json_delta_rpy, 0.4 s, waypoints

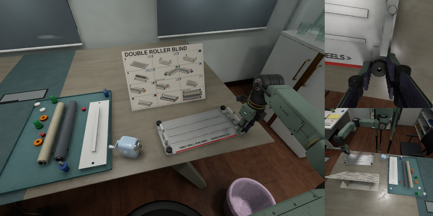R 688 -347 783, 0 0 -100, 45 -89 0, 23. Base. Head 2 45. Camera 238 3 1347, 71 2 -70, 3 -100 0

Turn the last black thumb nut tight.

{"arm": {"position": {"x": 0.2, "y": 0.0, "z": 0.3}, "rotation": {"roll": 0.0, "pitch": 0.0, "yaw": -53.7}, "grip": 0.13}, "base": {"forward": 0.5, "left": 0.2, "turn_left": 0.0}, "head": {"pan": 0.1, "tilt": 0.1}}
